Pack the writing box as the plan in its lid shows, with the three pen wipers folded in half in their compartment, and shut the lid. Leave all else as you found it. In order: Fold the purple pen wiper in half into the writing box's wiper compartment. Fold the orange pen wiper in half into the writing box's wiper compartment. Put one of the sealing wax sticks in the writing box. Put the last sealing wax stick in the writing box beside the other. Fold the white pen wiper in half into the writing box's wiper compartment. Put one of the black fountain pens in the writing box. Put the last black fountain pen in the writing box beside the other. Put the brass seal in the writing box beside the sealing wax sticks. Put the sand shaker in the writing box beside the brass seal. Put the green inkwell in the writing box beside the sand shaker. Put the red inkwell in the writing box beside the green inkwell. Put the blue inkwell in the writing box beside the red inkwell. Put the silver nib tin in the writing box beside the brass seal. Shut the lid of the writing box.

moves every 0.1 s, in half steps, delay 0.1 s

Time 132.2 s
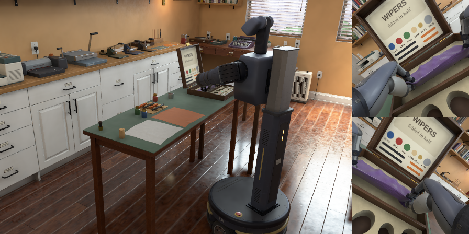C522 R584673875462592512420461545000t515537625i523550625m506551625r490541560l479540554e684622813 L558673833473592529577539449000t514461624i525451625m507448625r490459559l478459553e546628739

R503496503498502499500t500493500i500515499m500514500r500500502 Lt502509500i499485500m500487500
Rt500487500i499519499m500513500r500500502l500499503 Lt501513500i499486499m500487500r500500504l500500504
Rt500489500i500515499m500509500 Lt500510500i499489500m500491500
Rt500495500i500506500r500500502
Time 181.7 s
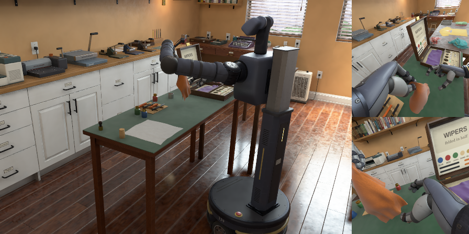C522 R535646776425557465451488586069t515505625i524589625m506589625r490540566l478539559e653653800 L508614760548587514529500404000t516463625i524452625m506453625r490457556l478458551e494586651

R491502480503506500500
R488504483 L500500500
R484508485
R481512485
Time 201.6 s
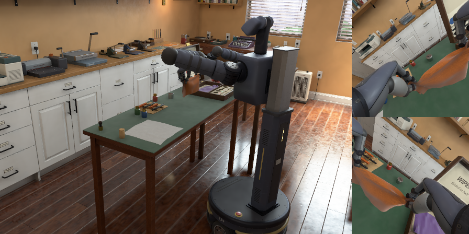C522 R542637796488599496412491546000t515537625i525549625m506549626r490543556l478542551e643613816 L517636756498599511581509442000t516463625i524452625m506453625r490457556l478458551e494578668

R507512495488512508500 L491488508488510508500
R508514493486514512500 L491484511484512510500
R506516492484514513500 L490482512483516512500
R505518491482516513500 L489482514482516513500
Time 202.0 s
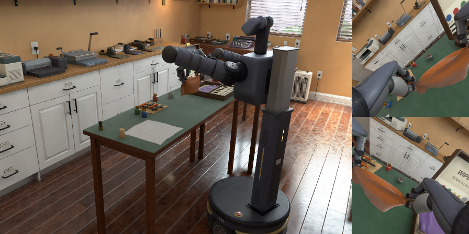C522 R543639795480597488417490555000t515537625i525549625m506549626r490543556l478542551e646618816 L515633757492600502575507434000t516463625i524452625m506453625r490457556l478458551e495575672

R503518490482516513500 L487482513483516515500e509474518
R502516488483516515500 L488484511486516514500
R500516487485516516500 L488484511486516514500
R498516486486516514500 L488482511485516516500
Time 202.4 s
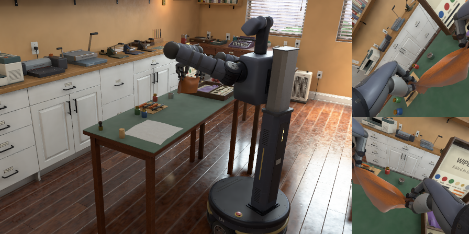C522 R543643792468592479425490565000t515537625i525549625m506549626r490543556l478542551e650625815 L512630760481598492566506425000t516463625i524452625m506453625r490457556l478458551e497570675

R497518485486516514500 L488482511485516516500
R495516483486516517500 L488482511485518516500
R494516482486518517500 L488482511486518517500
R492514481486518517500e503534484 L488482511488516518500
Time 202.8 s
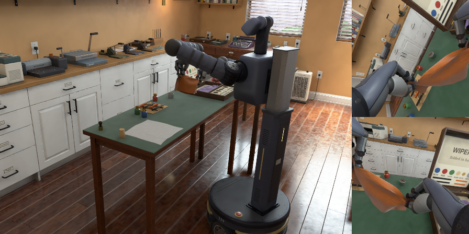C522 R542646789455585474435489575000t515537625i525548625m506549626r490543556l478542551e651633812 L508626762469594484555504417000t516463625i524452625m506453625r490457556l478458551e499567679

R489514481486516517500 L488484511488516518500
R486514479488516518500 L490484510488516518500
R484514479488516518500 L490482510489516517500
R482512481491516518500 L487482510491516518500
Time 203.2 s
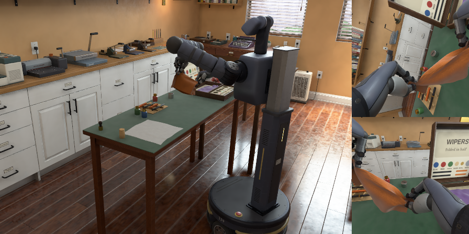C522 R538649785441576473446489584000t515537625i525548625m506549626r490543556l478542551e651641807 L506622764454587480544503410000t516463625i524452625m506454625r490457556l478458551e501564681

R479512481491516518500 L488484508489516520500
R478514480489518520500 L490488510489516520500
R477514481489518520500 L490488510489518520500e509486505
R474516482492516519500 L488490508492518519500e509486502
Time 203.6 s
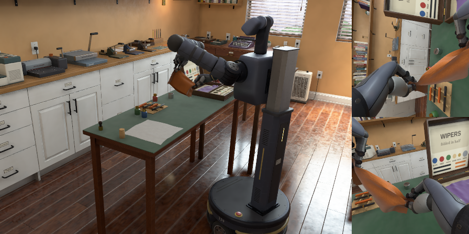C522 R533651781428565475459489590000t515537625i525548625m506549626r490543556l478542551e648651800 L503619766441578480533501406000t516463625i524452625m506454625r490457556l478458551e502562683

R471514482494516521500 L488490508492516519500
R473514483493516518500e482534462 L491492508493514518500
R474512487495514516500 L492494507495512516500
R482508491496510512500 L493496505497510510500
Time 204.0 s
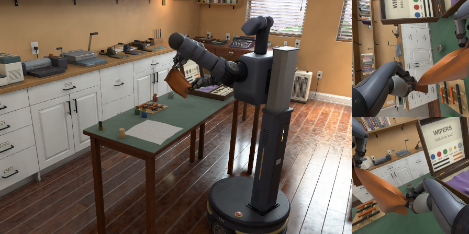C522 R527653777418553481471489595000t515537625i525548625m506549626r490543556l478542551e644659792 L500616768429568484522500402000t516463625i524452625m506454625r490457556l478458551e503560684

R489506494497506507500 L495496503499506507500
hold
R498502499 L500500500499502502500
hold
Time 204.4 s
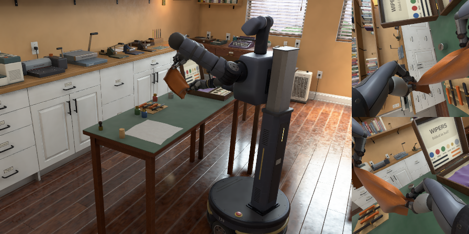C522 R525654776415549483475489596000t515537625i525548625m506549626r490543556l478542551e643660789 L499616769425564486519500402000t516463625i524452625m506454625r490457556l478458551e503560683

hold
hold
hold
hold
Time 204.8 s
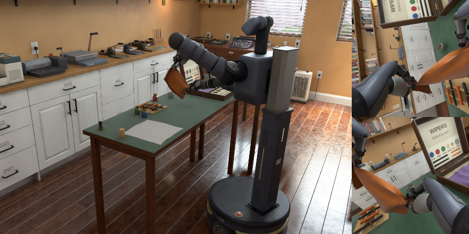C522 R525654776415549483475489596000t515537625i525548625m506549626r490543556l478542551e643661789 L499616769425564486518499402000t516463625i524452625m506454625r490457556l478458551e503561683

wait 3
Rt504531486i494488494m499486491
Rt501511496i500505501m501504499r500499502l500499501
Rt500476502i503532503m501534502r500498507l501498505
Rt500457500i504543501m501545501r500498506l501498508
Rt500455499
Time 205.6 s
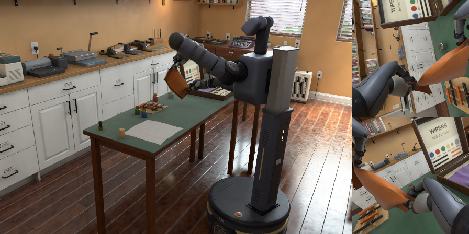C522 R525654776415549483475489596027t515528626i525569629m507570628r490541560l478540554e643661789 L499616769425564486518499402000t516463625i524452625m506454625r490457556l478458551e503561683

Rt500475497i498521496m499521497r500500502l500499504
Rt500492498i499510497r500500502
Rm500505499r500500502
Ri500502500r500500502
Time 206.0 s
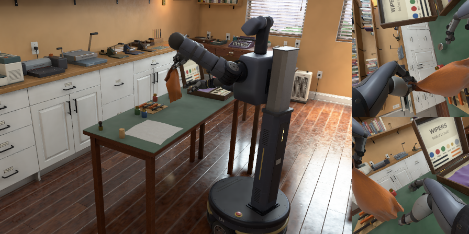C522 R525654776415549483475489596091t515494624i524599625m506599625r490540564l478539560e643661789 L499616769425564486518499402000t516463625i524452625m506454625r490457556l478458551e503561683

Rr500500502
hold
hold
hold
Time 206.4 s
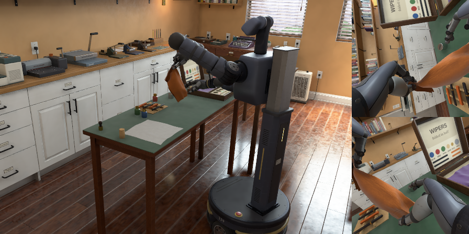C522 R525654776415549483475489596092t515494624i524600625m506600625r490540566l478539560e643661789 L499616769425564486518499402000t516463625i524452625m506454625r490457556l478458551e503561683

hold
hold
hold
hold
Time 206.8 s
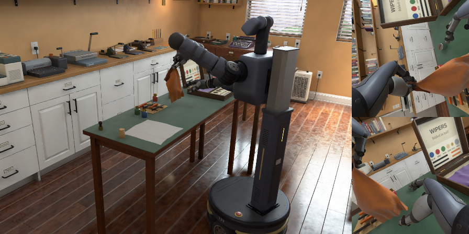C522 R525654776415549483475489596092t515494624i524600626m506600625r490540566l478539560e643661789 L499616769425564486518499402000t516463625i524452625m506454625r490457556l478458551e503561683

hold
hold
hold
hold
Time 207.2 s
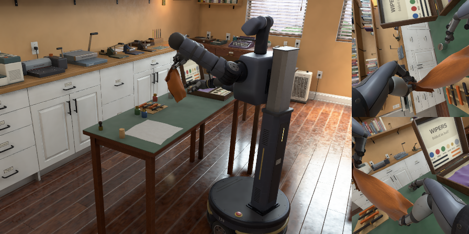C522 R525654776415549483475489596092t515494624i524600626m506600625r490540566l478539560e643661789 L499616769425564486518499402000t516463625i524452625m506454625r490457556l478458551e503561683

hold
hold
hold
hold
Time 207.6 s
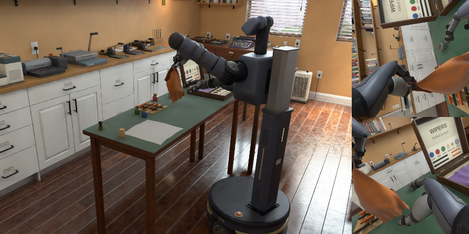C522 R525654776415549483475489596092t515494624i524600626m506600625r490540566l478539560e643661789 L499616769425564486518499402000t516463625i524452625m506454625r490457556l478458551e503561683

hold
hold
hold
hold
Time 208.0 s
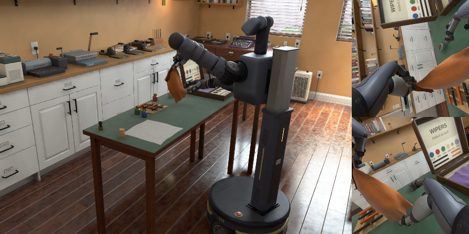C522 R525654776415549483475489596092t515494624i524600626m506600625r490540566l478539560e643661789 L499616769425564486518499402000t516463625i524452625m506454625r490457556l478458551e503561683

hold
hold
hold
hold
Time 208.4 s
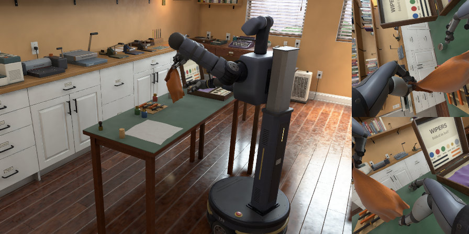C522 R525654776415549483475489596092t515494624i524600626m506600625r490540566l478539560e643661789 L499616769425564486518499402000t516463625i524452625m506454625r490457556l478458551e503561683

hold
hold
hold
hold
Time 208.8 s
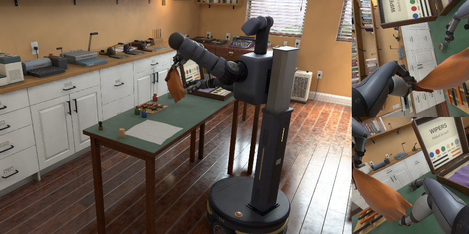C522 R525654776415549483475489596092t515494624i524600626m506600625r490540566l478539560e643661789 L499616769425564486518499402000t516463625i524452625m506454625r490457556l478458551e503561683

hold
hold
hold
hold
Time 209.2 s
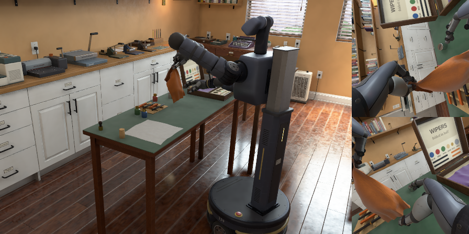C522 R525654776415549483475489596092t515494624i524600626m506600625r490540566l478539560e643661789 L499616769425564486518499402000t516463625i524452625m506454625r490457556l478458551e503561683

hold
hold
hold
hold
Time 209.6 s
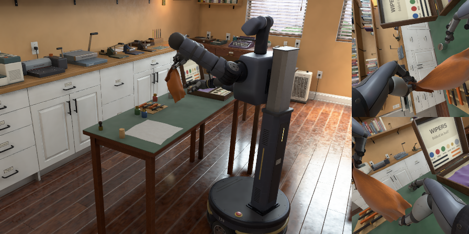C522 R525654776415549483475489596092t515494624i524600626m506600625r490540566l478539560e643661789 L499616769425564486518499402000t516463625i524452625m506454625r490457556l478458551e503561683

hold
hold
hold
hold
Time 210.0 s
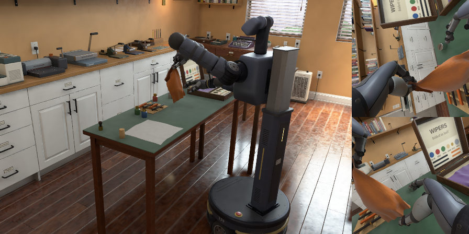C522 R525654776415549483475489596092t515494624i524600626m506600625r490540566l478539560e643661789 L499616769425564486518499402000t516463625i524452625m506454625r490457556l478458551e503561683

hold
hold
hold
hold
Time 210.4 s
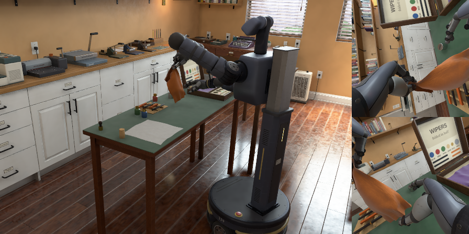C522 R525654776415549483475489596092t515494624i524600626m506600625r490540566l478539560e643661789 L499616769425564486518499402000t516463625i524452625m506454625r490457556l478458551e503561683

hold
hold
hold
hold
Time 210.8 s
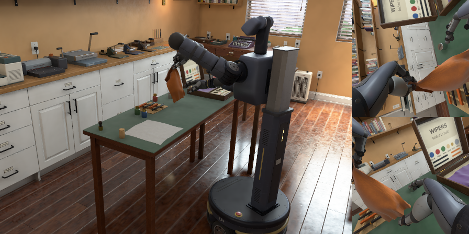C522 R525654776415549483475489596092t515494624i524600626m506600625r490540566l478539560e643661789 L499616769425564486518499402000t516463625i524452625m506454625r490457556l478458551e503561683

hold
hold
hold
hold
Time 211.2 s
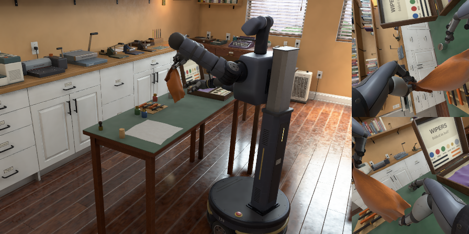C522 R525654776415549483475489596092t515494624i524600626m506600625r490540566l478539560e643661789 L499616769425564486518499402000t516463625i524452625m506454625r490457556l478458551e503561683

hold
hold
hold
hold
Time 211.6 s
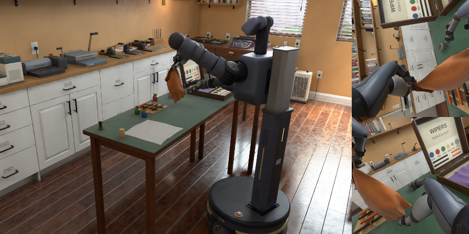C522 R525654776415549483475489596092t515494624i524600626m506600625r490540566l478539560e643661789 L499616769425564486518499402000t516463625i524452625m506454625r490457556l478458551e503561683

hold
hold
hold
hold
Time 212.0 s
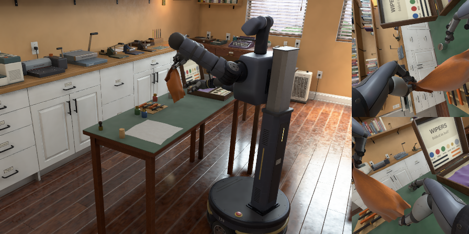C522 R525654776415549483475489596092t515494624i524600626m506600625r490540566l478539560e643661789 L499616769425564486518499402000t516463625i524452625m506454625r490457556l478458551e503561683

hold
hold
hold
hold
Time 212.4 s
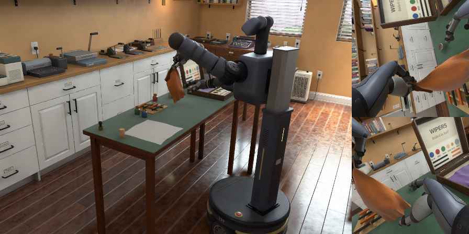C522 R525654776415549483475489596092t515494624i524600626m506600625r490540566l478539560e643661789 L499616769425564486518499402000t516463625i524452625m506454625r490457556l478458551e503561683

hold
R498496499497498503500i500499500m500499500
R496494499495496506500t500503501i500497500m500497500
R490490500490492510500t500507501i500498500m500498500
R486488499486490512500t500504500i500498500m500497500
R480486497483490515500t500504500i500498500
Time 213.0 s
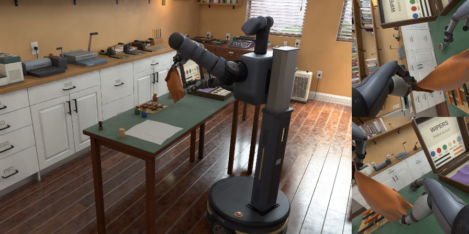C522 R523653776413544477471493596085t515498625i524598626m506598625r490540566l478539560e644661789 L499616769425564486518499402000t516463625i524452625m506454625r490457556l478458551e503561683

R475490496483492515500t500512501i500493501m500493500r500500497l501501498
R474494494486492512500t500503500i500496500m500495500r500500501l501500500
R474498494488494508500t500502500i500497500m500495500r500500501e487498497
R475500493492496507500t500499499i500498499m500497500l500500501
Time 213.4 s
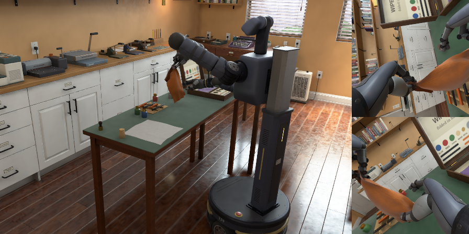C522 R518650775411532467466501594072t515505625i523592626m506592625r490540565l479539559e642661788 L499616769425564486518499402000t516463625i524452625m506454625r490457556l478458551e503561683

R478502492495498503500i500497500m500497500
R484502495t500499500i500501500m500499500
R490502497t500506500i500497500m500495499r500500499l500500499
Rt500501500i500498500m500499500r500499500l500499500
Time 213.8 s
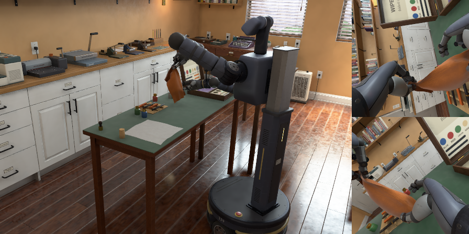C522 R514651773411529465464504593070t515504625i523591626m506589625r490540566l479539560e639661786 L499616769425564486518499402000t516463625i524452625m506454625r490457556l478458551e503561683

Rt500504500i500499500m500498500r500500499l500500499
Rt500498500i501500500m500502501r500500501l500500501
hold
Rm500501500
hold
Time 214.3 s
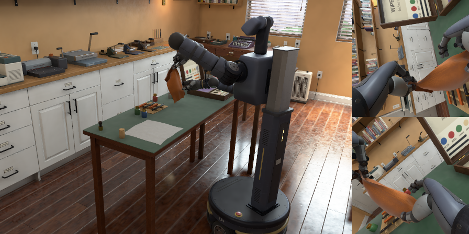C522 R513651773411529465464503593067t515506625i524588626m506588626r490540566l478539560e639661786 L499616769425564486518499402000t516463625i524452625m506454625r490457556l478458551e503561683

Rt500503500i499497500m500496500
R498500499i499496500m500496500
R497500497499498502500t500504500i500496500m500495500
R497500497t500503500i500496500m500495500
R496502499t500504500i500496500m500496500
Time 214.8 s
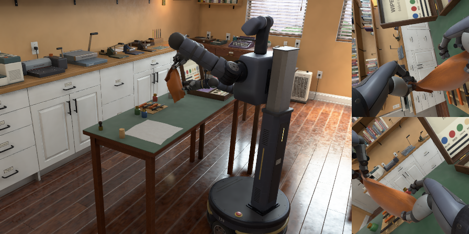C522 R513651773411529464464504593058t515510625i524584626m506582626r490540566l478539560e638661786 L499616769425564486518499402000t516463625i524452625m506454625r490457556l478458551e503561683

Ri500496500
Rt500499500i500500499
Rt500505499i500498499m500496499r500500499l500500499
Rt500502500i500499500m500499500
Rt500505499i500496500m500498499
Rt500501500i500500501m500499500
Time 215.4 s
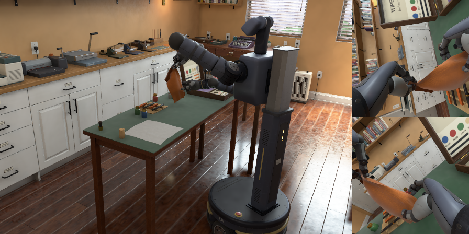C522 R512651773411529464464504593047t515516624i524578625m506578625r490540566l478539559e638661786 L499616769425564486518499402000t516463625i524452625m506454625r490457556l478458551e503561683

Rt500504500i500495500m500495500r500500501
Rt500504500i500495500
Rt500504500i500495500m500495500
Rt500504500i500495500m500495500
Rt500503500i500495500m500495500
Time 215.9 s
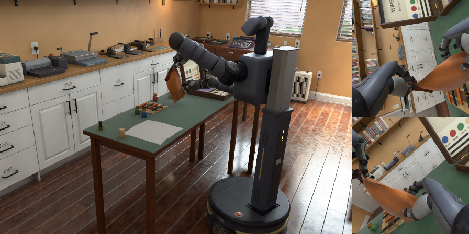C522 R512651773411529464464504593038t515520624i524573625m506572625r490540566l478539559e638661786 L499616769425564486518499402000t516463625i524452625m506454625r490457556l478458551e503561683

Rt500503500i500495500m500495500
Rt500504500i500495500m500495500
Ri500495500m500495500
Rt500504500i500495500m500495500
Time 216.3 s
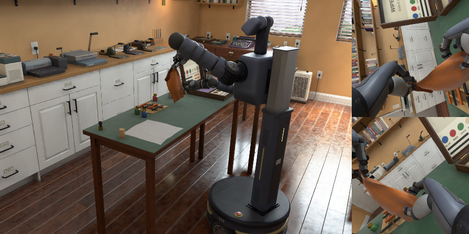C522 R512651773411529464464504593027t515524624i524567625m506565625r490540566l478539559e638661786 L499616769425564486518499402000t516463625i524452625m506454625r490457556l478458551e503561683

Rt500504500i500495500m500495500
Rt500504500i500495500m500495500
Rt500504500i500495500m500495500
Rt499504500i500495500m500495500
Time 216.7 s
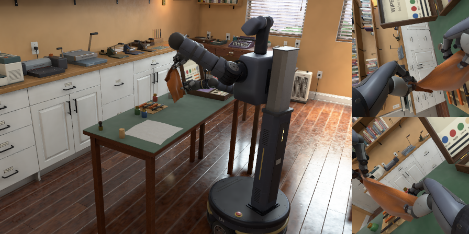C522 R512651773411529464464504593016t516529624i524560626m506559625r490540566l478539559e638661786 L499616769425564486518499402000t516463625i524452625m506454625r490457556l478458551e503561683

Rt499504500i500495500m500495500
Rt500505500i500494500m500495500
Rt500505500i500494500m500495500
Rt500505500i500494499m500495500
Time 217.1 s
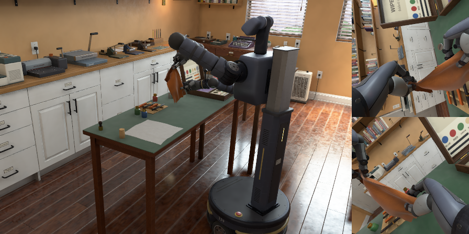C522 R512651773411529464464504593004t515534624i524554626m506553625r490540566l478539559e638661786 L499616769425564486518499402000t516463625i524452625m506454625r490457556l478458551e503561683

Rt500505500i500494499m500495500
Rt500505500m500496500
Rt500507499
Rt501510497i498496499m499494497r500500499
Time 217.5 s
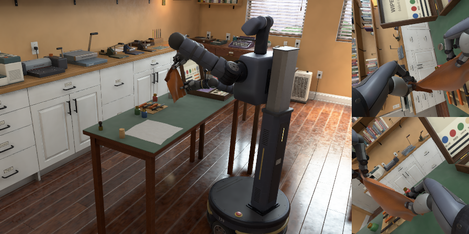C522 R512651773411529464464504593000t515535626i525550626m506550627r490540566l478539559e638661786 L499616769425564486518499402000t516463625i524452625m506454625r490457556l478458551e503561683

Rt502522492i496490496m499488493r500500497l501501498
Rt503532486i494485493m498484490
Rt504535484i495485493m499483490r500500497l501501497
Rr500500497
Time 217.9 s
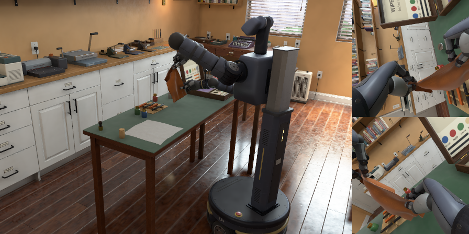C522 R512651773411529464464504593000t514535626i525547624m505549626r490540564l479540557e638661786 L499616769425564486518499402000t516463625i524452625m506454625r490457556l478458551e503561683

Rr500500497l500500498
Rr500500497l500500498
Ri496485493r500500497l500500498
Rl500501498
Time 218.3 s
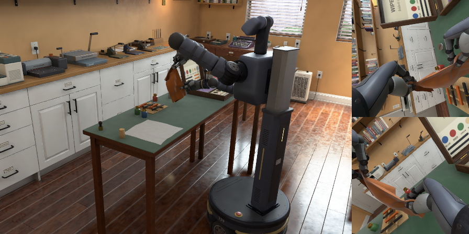C522 R512651773411528464464504593000t514536625i522549625m506549626r490540560l479540554e638661786 L499616769425564486518499402000t516463625i524452625m506454625r490457556l478458551e503561683

Rr500501497l500501498
Rl500501498
Ri494487494l500501498
Rr500501499
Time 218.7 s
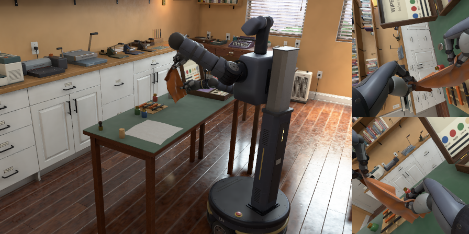C522 R512651773411528464464504593000t514536625i525547625m507549626r490541557l478541552e638661786 L499616769425564486518499402000t516463625i524452625m506454625r490457556l478458551e503561683

hold
Ri496485493r499502499
Ri497485493
hold
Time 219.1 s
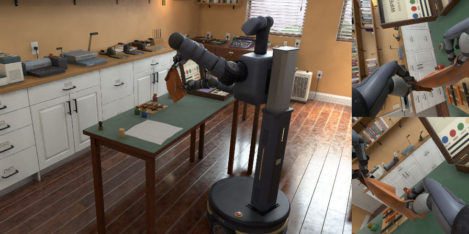C522 R512651773411528464464504593000t514536625i524547625m506548626r490542556l478542551e638661786 L499616769425564486518499402000t516463625i524452625m506454625r490457556l478458551e503561683

Ri495487494
hold
hold
Ri496486493
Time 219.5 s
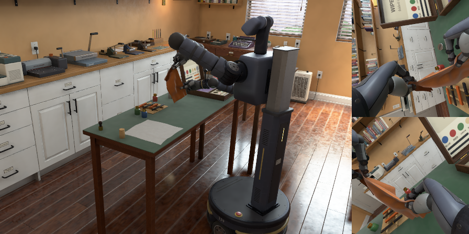C522 R512651773411528464464504593000t514536625i523548625m506548626r490543556l478542551e638661786 L499616769425564486518499402000t516463625i524452625m506454625r490457556l478458551e503561683

hold
hold
hold
hold
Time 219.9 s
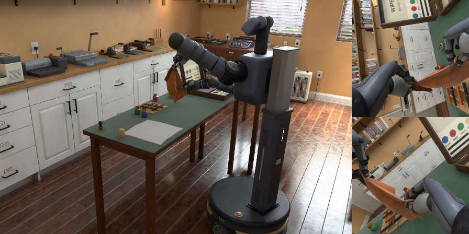C522 R512651773411528464464504593000t514536625i524548625m506548626r490543556l478542551e638661786 L499616769425564486518499402000t516463625i524452625m506454625r490457556l478458551e503561683

hold
hold
hold
hold
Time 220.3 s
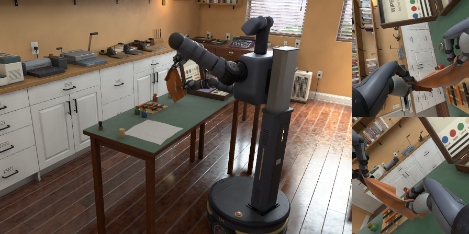C522 R512651773411528464464504593000t514536625i524548625m506548626r490543556l478542551e638661786 L499616769425564486518499402000t516463625i524452625m506454625r490457556l478458551e503561683

hold
hold
hold
hold
hold
